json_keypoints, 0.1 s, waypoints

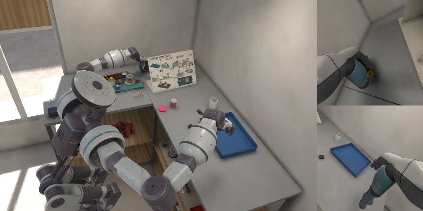R 661 -496 314, 0 0 -100, 100 0 0, 119, tips 21 -14 152, 30 130 154, 6 130 155. L 883 660 20, 0 0 -100, -95 -30 0, 22, tips 22 -36 153, 34 -79 154, 9 -78 154. Base. Camera -203 -1094 1387, 44 61 -66, 83 -56 4
{"right": {"points": [661.3, -495.7, 434.2, 591.9, -495.8, 314.2, 730.9, -495.7, 314.2], "thumb": [21.3, -13.6, 151.9], "index": [29.9, 129.6, 153.6], "middle": [5.8, 130.3, 154.5]}, "left": {"points": [883.9, 660.4, 140.4, 863.3, 653.9, 20.4, 903.5, 666.7, 20.3], "thumb": [21.6, -36.2, 153.1], "index": [33.8, -79.0, 154.0], "middle": [9.0, -78.5, 154.3]}, "base": [0.0, 0.0, 0.000]}

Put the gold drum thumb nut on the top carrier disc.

{"right": {"points": [661.3, -495.6, 434.8, 591.8, -495.6, 314.7, 730.8, -495.6, 314.8], "thumb": [21.2, -13.5, 151.9]}, "left": {"points": [883.8, 660.4, 146.4, 870.4, 656.2, 26.4, 896.3, 664.4, 26.3], "thumb": [22.1, -44.6, 151.1], "index": [33.2, -76.2, 153.5], "middle": [8.9, -74.1, 152.8]}, "base": [-0.5, 0.1, 0.000]}
